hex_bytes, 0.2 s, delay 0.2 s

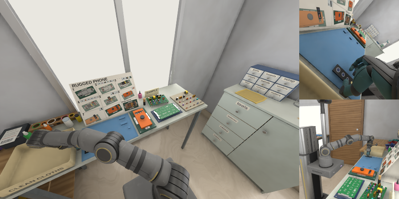R -362 577 276, 0 100 0, 91 0 42, 17, tips 13 18 90, 14 59 91, 5 37 62. Base. Camera 1440, 0 63 78, 100 0 0

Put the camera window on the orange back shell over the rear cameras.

8047F980E800800800CC280D7FB801800822803800800800800800800
